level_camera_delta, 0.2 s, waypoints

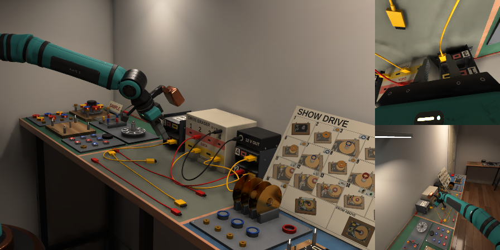R -77 497 1657, 45 86 25, -49 0 87, 40. Camera 576, 1 27 96, 100 -3 0

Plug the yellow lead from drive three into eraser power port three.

R472504457502521496500
